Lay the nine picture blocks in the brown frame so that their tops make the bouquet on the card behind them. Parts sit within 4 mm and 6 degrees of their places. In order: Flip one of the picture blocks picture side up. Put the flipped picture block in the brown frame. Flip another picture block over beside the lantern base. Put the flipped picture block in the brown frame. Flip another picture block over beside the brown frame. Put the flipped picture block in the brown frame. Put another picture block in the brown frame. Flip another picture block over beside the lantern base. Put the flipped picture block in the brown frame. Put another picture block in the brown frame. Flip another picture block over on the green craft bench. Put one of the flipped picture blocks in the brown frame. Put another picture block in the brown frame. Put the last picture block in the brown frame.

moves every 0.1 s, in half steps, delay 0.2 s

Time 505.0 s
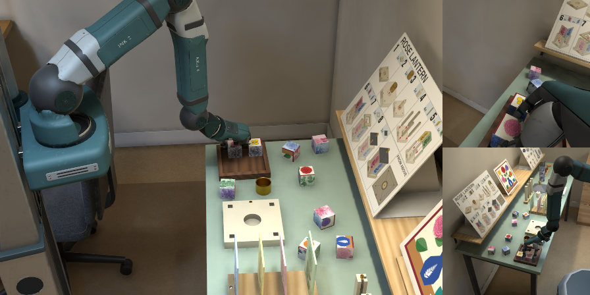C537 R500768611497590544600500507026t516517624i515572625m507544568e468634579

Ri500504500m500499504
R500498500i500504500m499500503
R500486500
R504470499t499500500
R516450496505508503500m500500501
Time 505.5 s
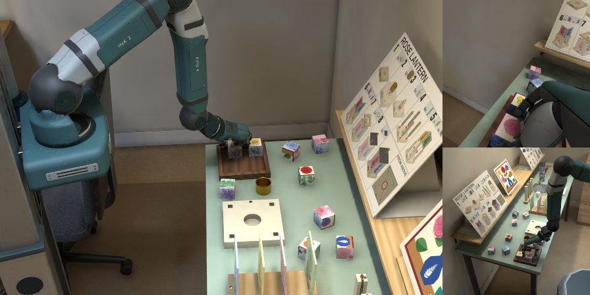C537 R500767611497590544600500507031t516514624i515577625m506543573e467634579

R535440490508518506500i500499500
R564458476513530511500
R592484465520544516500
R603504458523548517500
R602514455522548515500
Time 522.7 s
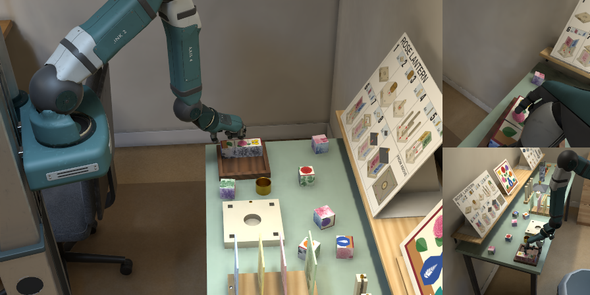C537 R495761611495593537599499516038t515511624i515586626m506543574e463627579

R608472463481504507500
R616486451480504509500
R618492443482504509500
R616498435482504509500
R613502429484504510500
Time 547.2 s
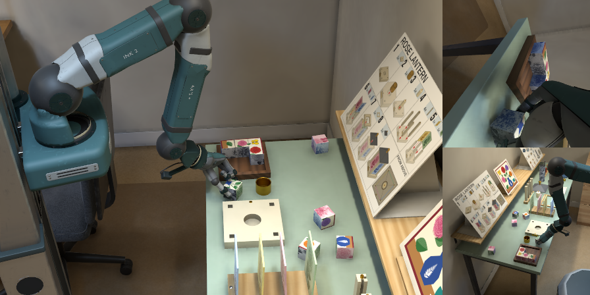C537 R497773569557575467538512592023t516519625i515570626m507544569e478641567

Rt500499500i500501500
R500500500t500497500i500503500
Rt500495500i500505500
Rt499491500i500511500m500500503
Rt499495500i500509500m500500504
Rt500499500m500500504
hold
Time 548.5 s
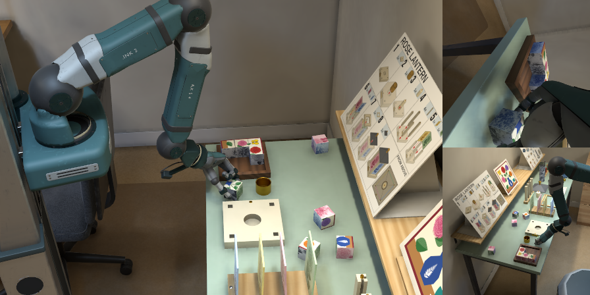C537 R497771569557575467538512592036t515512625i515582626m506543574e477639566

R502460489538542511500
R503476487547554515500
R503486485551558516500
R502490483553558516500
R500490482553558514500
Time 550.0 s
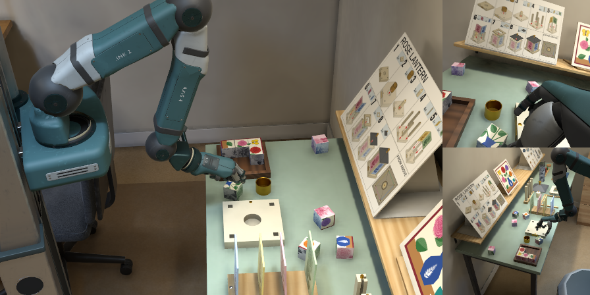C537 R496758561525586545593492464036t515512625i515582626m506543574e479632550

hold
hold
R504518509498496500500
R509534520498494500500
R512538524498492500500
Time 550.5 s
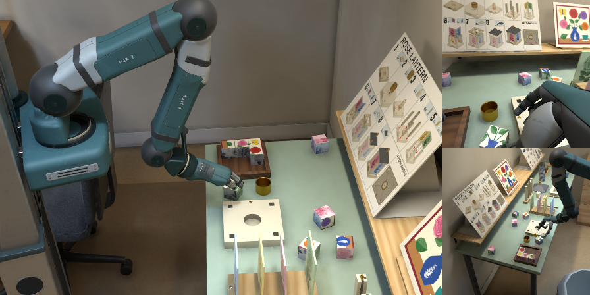C537 R495759560530579554587500451036t515512625i515582626m506543574e481637549

R512532522500494500500
R508524517500496500500
R507516513500496500500
R504508507
R500502502
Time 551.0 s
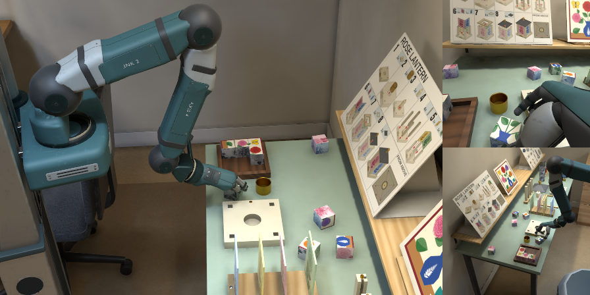C537 R497768566527579555590500456036t515512625i515582626m506543574e483645553

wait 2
Rt500504500i500496500
hold
Rt500504500i500495500
Rt500504500i500495500
Rt500504500i500494500
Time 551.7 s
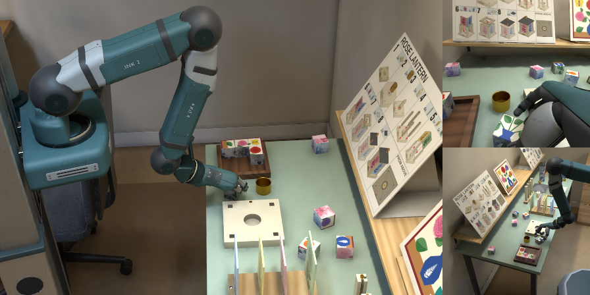C537 R498769567527579555590500457032t515514625i515579626m506543574e483646554

Rt500504500i500494500
Rt500504500i500494500
Rt500505500i500494500
Rt500502499i501496499
Rt500504499i501495499m500500497
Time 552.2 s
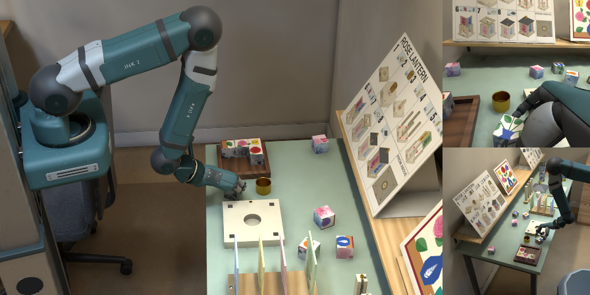C537 R498769567527579555590500457023t515519625i515572626m507543574e483645554

R500500502495496503500
R503500503483486508500i500497499m500500497
R505498503470474511500m500500497
R505498505462464511500
R503498505464464511500
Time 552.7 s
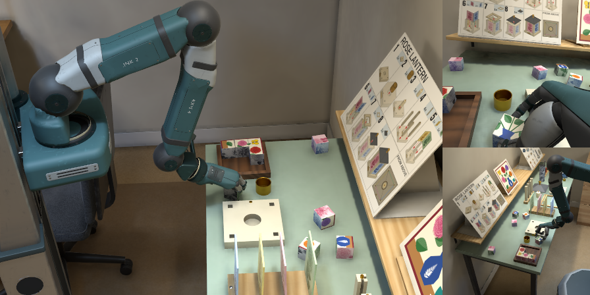C537 R498769567520585549593500463023t516519624i515571625m507543571e482643554

R503498505473472507500
R503498503484482504500
R502498501492492502500
R500490502
R500476502
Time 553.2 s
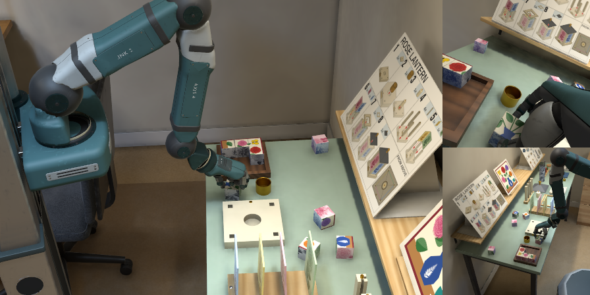C537 R498769567504595530599500488023t516519624i515571625m507543569e478633555

R504460524502496500500
R510450559504490499500
R514456591506484501500
R512470610508482500500
R508488607508484500500
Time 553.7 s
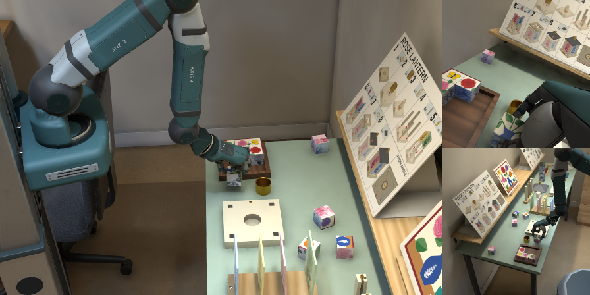C537 R500760576503595531600500493023t515519624i515571625m507543569e473624557

R501506590508486500500
R497518563506490501500
R495526532
R499520513502498500500
R499510502
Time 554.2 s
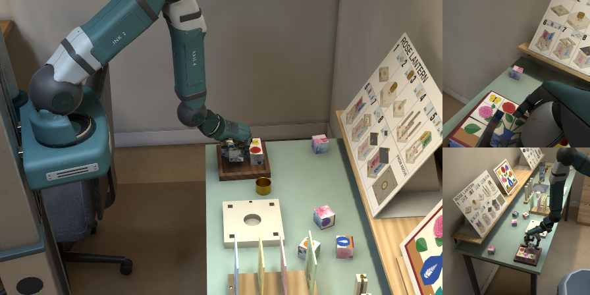C537 R501760598498593537600500505023t515519624i515571625m507543569e467624570

hold
hold
hold
R499504504
R500508508500498500500
R500512510500496498500
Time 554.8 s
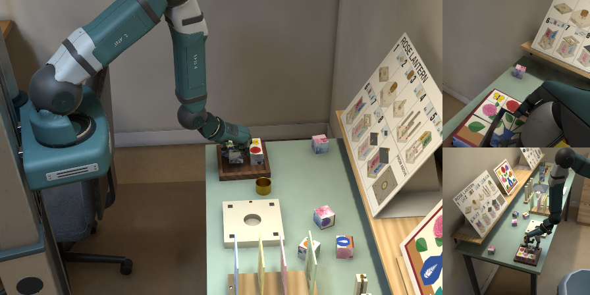C537 R501762599498593537600500506023t515519624i515571625m507543569e468627571

R498512509
R498512509500498500500
R499514506
R499512504
R499508504
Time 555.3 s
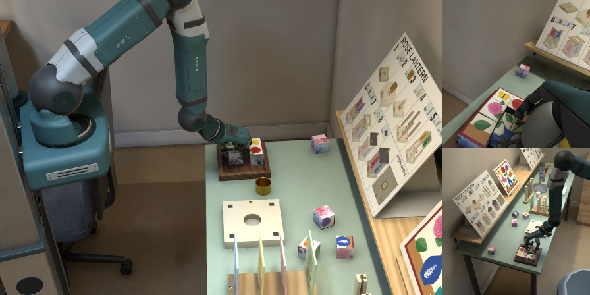C537 R500765601498593537600499508023t515519624i515571625m507543569e469630574

hold
R500504500
hold
hold
hold
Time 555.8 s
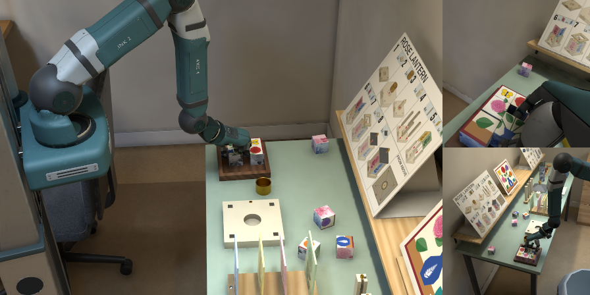C537 R500767602498593537600499509023t515519624i515571625m507543569e469632575

Rt501502500i500498500
Rt500499500i500499500
Rt500498500i500502500
Rt500496500i500504500
Rt500494500i500508500m500500501
Rt500497500i500506500m500500503
Rm500500504
hold
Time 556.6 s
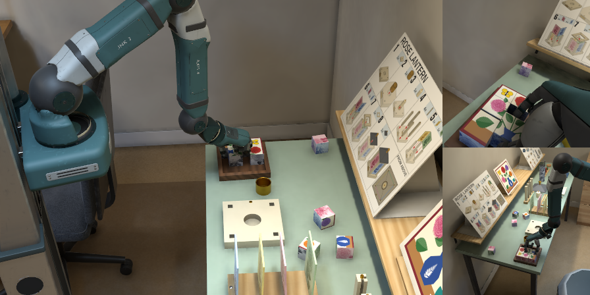C537 R500768602498593537600499509031t515514624i515577625m507543570e469632575

R500492500i500502500m500500502
R500476500
R511458493500502500500i500501500
R531442482498504499500
R557446465493506498500
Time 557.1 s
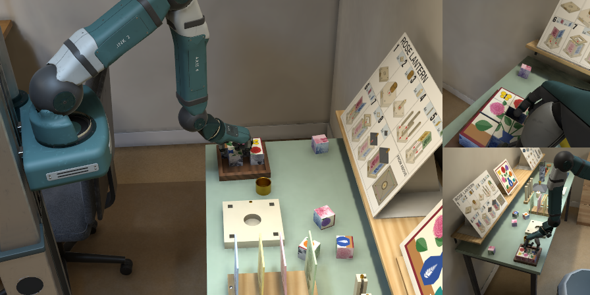C537 R500764602498593537600499508032t515514624i515580625m507543574e468630574

R579464446491508496500
R592482430488510495500
R595488423488510495500
R591492416488510495500
R585494409488510495500
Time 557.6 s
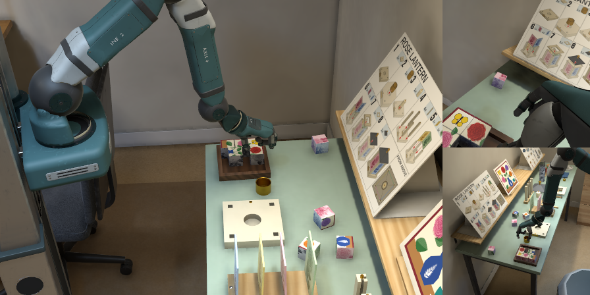C537 R520754589503595530600496501032t515514624i515580625m507543574e468621562

R580496404489510497500
R574496400489510497500
R570498397489510497500
R565500394489510497500
R559502389489510497500
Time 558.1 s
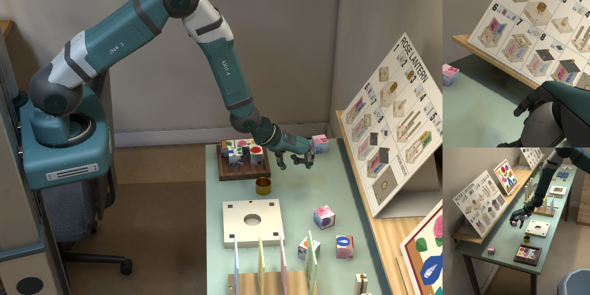C537 R542753564509598519599493492032t515514624i515580625m507543574e474623548

R555504386487510499500
R550504385487508499500
R546506384489510498500
R539510388490510500500
R530512394490508500500
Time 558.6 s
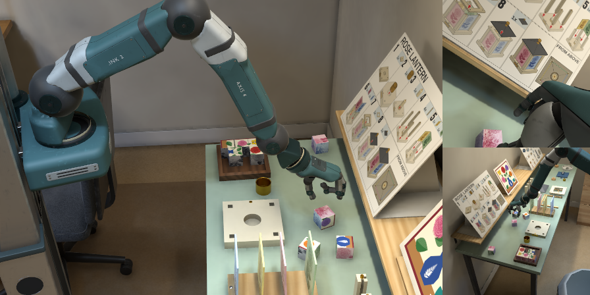C537 R557754535511599508598490485032t515514624i515580625m507543574e478628534

R520514415492506500500
R513516443
R507512469498502499500
R501506487
hold
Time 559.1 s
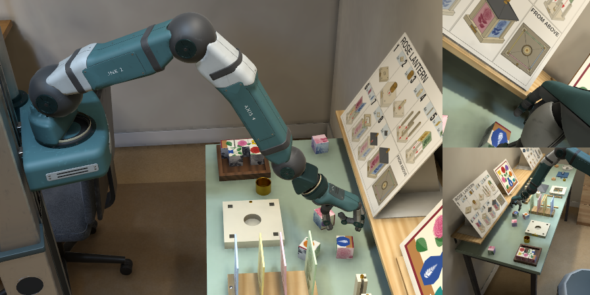C537 R564758513511599501597490480032t515514624i515580625m507543574e481635523

R500500498
hold
R502512500t500498500i500502500
R504532499
R506544499498498500500
R506544501
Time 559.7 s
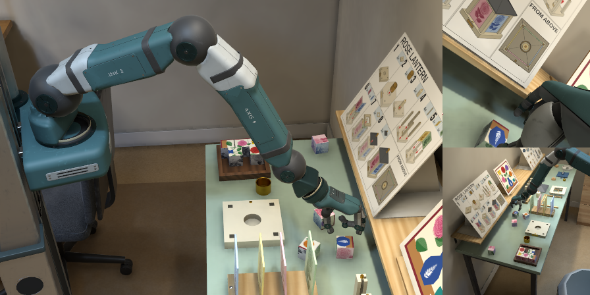C537 R564759512511599501597489479033t515514624i515580625m507543574e481637522

R504538501500500500500
R502528500
R502516500
hold
hold
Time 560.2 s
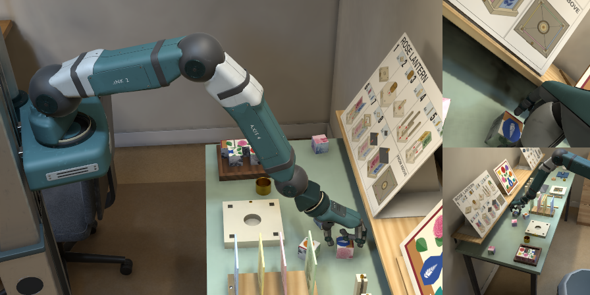C537 R565770512511599501597490480035t515512624i515581625m507543574e485646522

R498500500
hold
Rt500506500i500495500
hold
Ri500495500
Rt500504500i500495500
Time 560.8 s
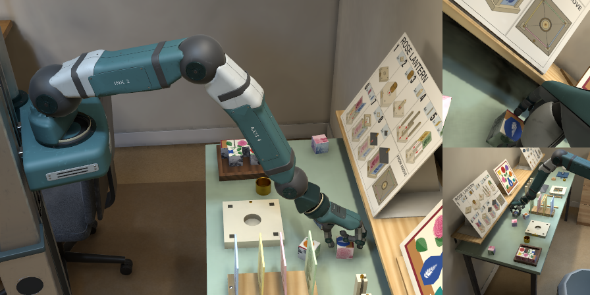C537 R565770512511599501597489480031t515515624i515579625m507543574e485646522

Rt500504500i500495500
Rt500504500i500495500
Rt500501500i500498500
Rt501503499i501496499m500500499
R500492500m500500497
R500478500t500505499i500496499
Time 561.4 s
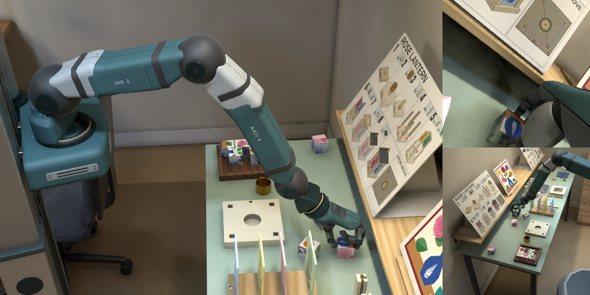C537 R565770512511599501597489480023t515520625i515573626m507543574e485646522

R497456511500498500500m500500497
R493436531500494500500m500500497
R484440562500490500500
R474462595500484500500
R466484613500480500500
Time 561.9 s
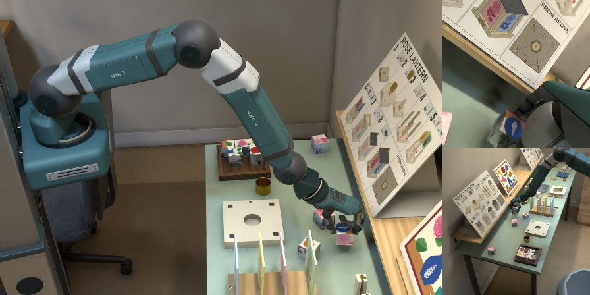C537 R563758519511599501598489484023t515520624i515572625m507543569e481635525

R461496619500478502500
R455504618500478502500
R449512613500480500500
R453526596502482500500
R467542568500488500500
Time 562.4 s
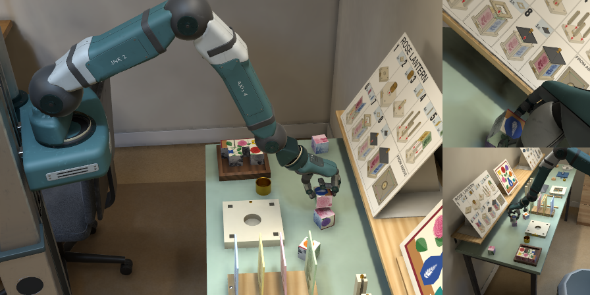C537 R554757546511599503599489502023t515520624i515572625m507543568e479630537

R481550540500492502500
R492548518
R498536509496494499500
R499524506487484497500
R499512506478472493500
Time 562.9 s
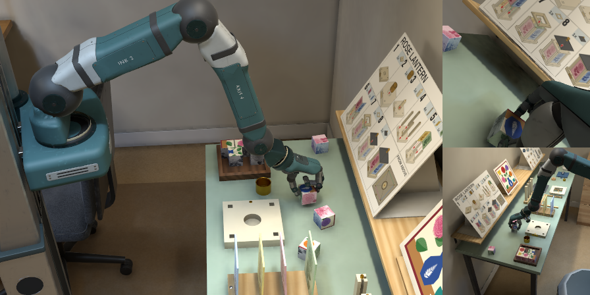C537 R547768558510599503599490511023t515520624i515572625m507543568e481636546

R498504507467462490500
R493504506462456487500
R493504506461454483500
R493504506459456477500
R493504506460458473500
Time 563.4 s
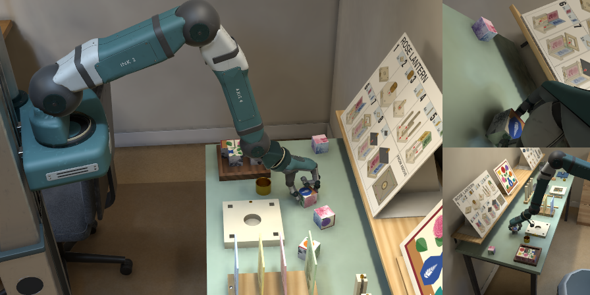C537 R547771559522596481589489544022t515520624i515572625m507543568e482639548

R493506506461462468500
R493508504462466462500
R490508502466472461500
R492506502473478465500
R496504501482486476500
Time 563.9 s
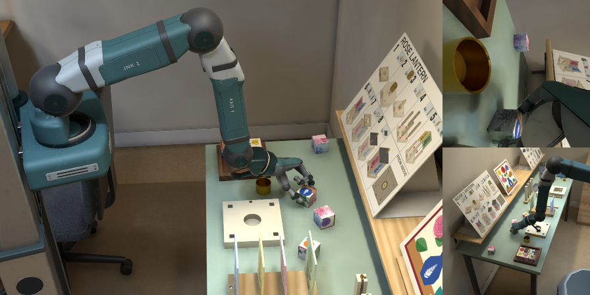C537 R546771560558573463563489577022t515521624i515572625m507543568e484645551

hold
hold
hold
R500502500500500500500t501503500
Rt500501500i500499500
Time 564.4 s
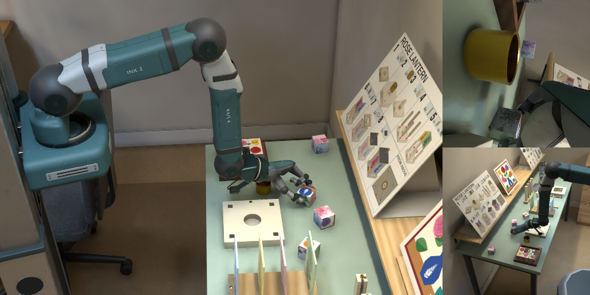C537 R546771560570560461555489583022t515520624i515572625m507543568e486652553

Rt500499500i500501500
Rt500497500i500503500
Rt500495500i500505500
Rt500493500i500508500m500500503
Rm500500504
Rt501497500m500500504
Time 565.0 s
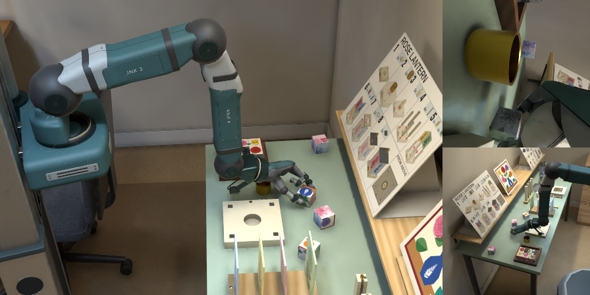C537 R546772560570560461555489583029t514516624i515577625m507543569e486652553

Rm500500503
Rt501499500
R500496500
R500484500
R500470498502502501500
R501462498516510508500
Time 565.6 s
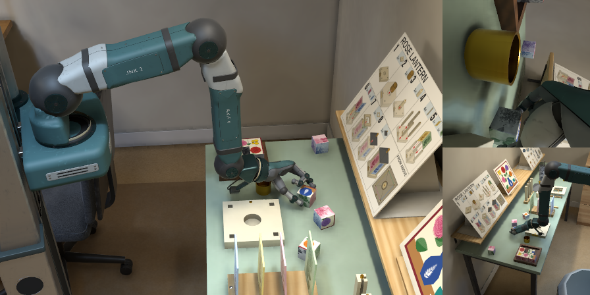C537 R546771560570560461555489583035t515512624i515582625m507543574e486652553

R503462497533520519500
R505474497545528526500
R507486496553536530500
R509492496555540532500
R509494494553544532500
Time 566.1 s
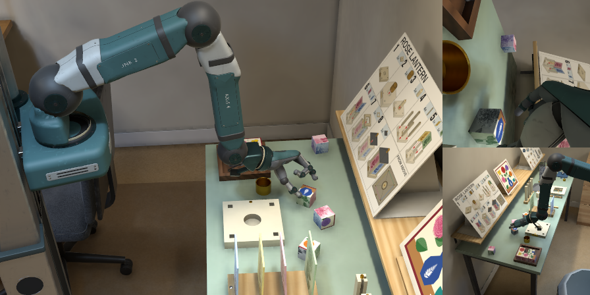C537 R546764560557575467567480571036t515512624i515582625m507543574e482641551

R506494492553546530500
R506496492550548529500
R506498492550550527500
R506500492548552527500
R504500493546554528500
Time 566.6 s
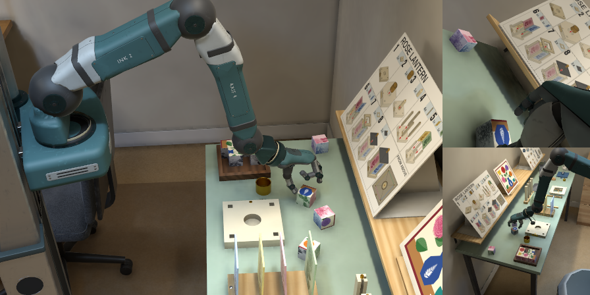C537 R547763559523597495595479525036t515512624i515582625m507543574e480634547

R504500493543556526500
R504502491543558525500
R502508491539556524500
R501522494529544520500
R501532496517530512500
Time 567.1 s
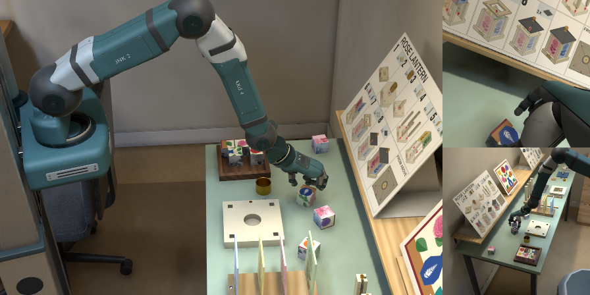C537 R547763559505595531595505469036t515512624i515582625m507543574e480633544

R499532496508514506500
R500524498
R500514498
hold
hold
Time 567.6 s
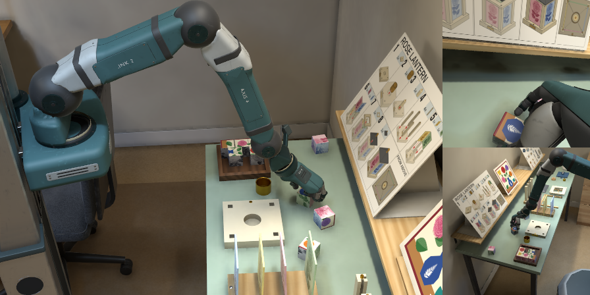C537 R547770559505589545584521450036t515512624i515582625m507543574e483638543

hold
Rt500505500i501495500
hold
Rt500505500i500495500
Rt500504500i500495500
Rt500504500
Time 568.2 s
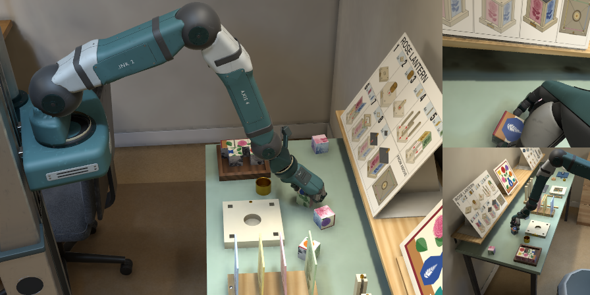C537 R547771558505589544584521450030t515516624i515577625m507543574e483639543

Ri500496500
Rt500504500i500496500
Rt500501500i500499500
Rt500503500i500497500m500500498
Rm500500497
R500502502497494503500t500504499i501496499m500500497
R503502503487482507500t500505499i501496499m500500497
R503500505480466509500
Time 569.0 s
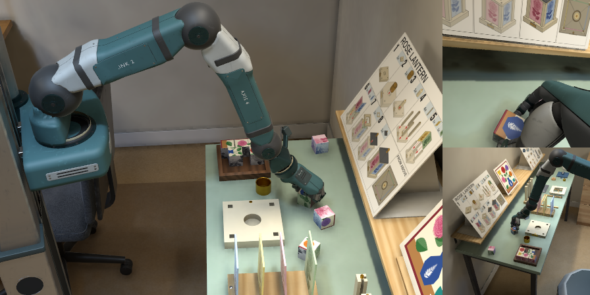C537 R547770558505589544584521450024t516519625i515573625m507543572e483639543

R506500507474454511500i500496500m500500498
R506500509471446509500
R504500509471444507500
R500500508472444505500
R500500508474442502500
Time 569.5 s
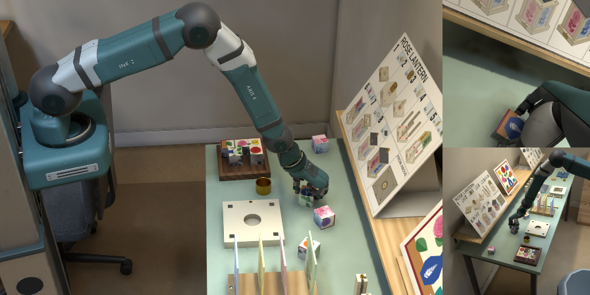C537 R548771559486596524595520476023t516520624i515572625m507543569e483639544

R500500510475442498500
R498500511474442496500
R496500509474442494500
R496502507475442492500
R494502508476444487500
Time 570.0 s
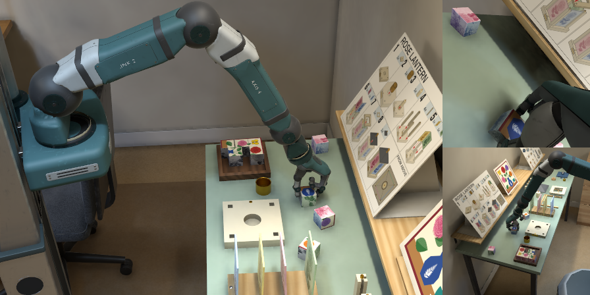C537 R548771560482598489595520525023t516520624i515572625m507543568e483640547

R494502508475444483500
R493502506474446479500
R491504504474448478500
R490504502475450473500
R490504502474454467500
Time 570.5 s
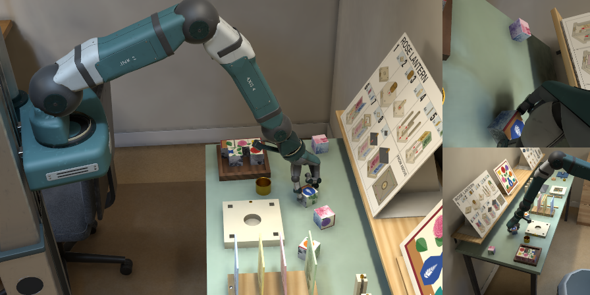C537 R547771560508592463573520565023t515520624i515572625m507543568e482639550

R490506500475460467500
R492506500480470470500
R496504499487480479500
hold
hold
